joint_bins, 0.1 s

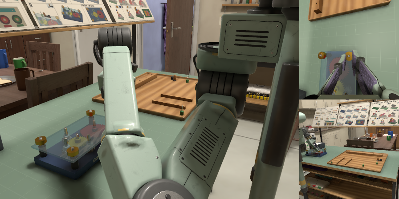R joints -95 74 58 146 71 93 39, 509 43 96, 28 -37 -88, -96 -4 -29, 15. Torso joints 603. Base. Camera 127 559 384, 44 -82 -36, -88 -47 0

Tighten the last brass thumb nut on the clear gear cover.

128 128 128 128 128 128 129 71 128 128 128 128
